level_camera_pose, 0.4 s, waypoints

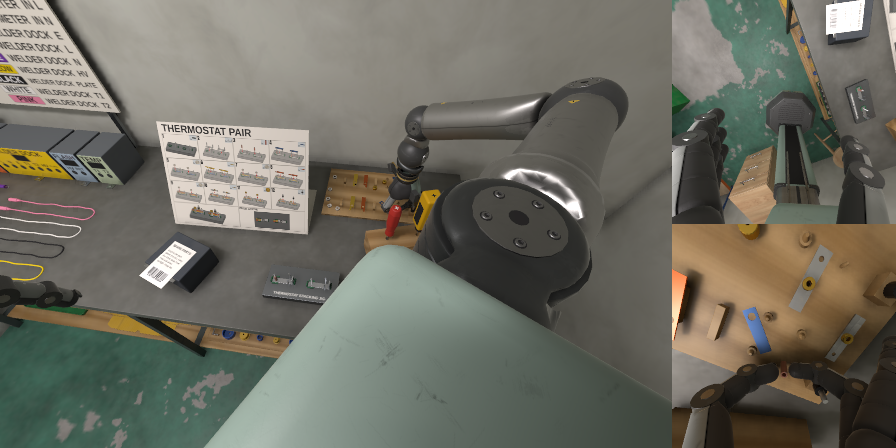R 201 660 565, 3 100 2, 91 -4 41, 9, tips 0 -15 129, 23 103 129, 0 12 131, -23 102 129. L -336 272 55, 0 100 0, 62 0 79, 126, tips 0 76 145, 23 -74 147, 0 -74 147, -23 -74 147. Base. Head -52 52. Camera 675, 0 79 61, 100 0 0
R550665391503600502591496541009t500500500i500500500m500500500r500500500 L416568264500600500562500579126t500500500i500500500m500500500r500500500 B500500500 E500500

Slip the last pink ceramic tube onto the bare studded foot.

R550665391503600502591496542000t500504500m500494500r500500501
